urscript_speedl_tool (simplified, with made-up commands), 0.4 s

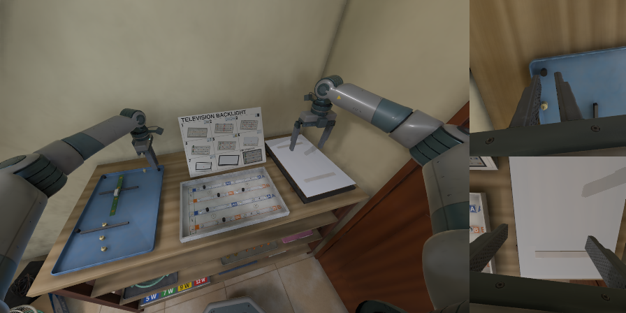R 328 437 570, 0 100 0, 99 0 14, 128. L -405 556 572, 0 100 0, 25 0 -97, 23. Base. Camera 610, 0 66 75, 100 0 0

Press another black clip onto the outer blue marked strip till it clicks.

right: speedl(in_tool([0.000, 0.000, 0.000, 0.00, 0.00, 0.00]), a=5)
right: rq_move(0)
left: speedl(in_tool([0.010, -0.013, 0.054, -0.01, 0.00, 0.00]), a=5)
left: rq_move(217)
set_base([0.000, 0.000, 0.000])
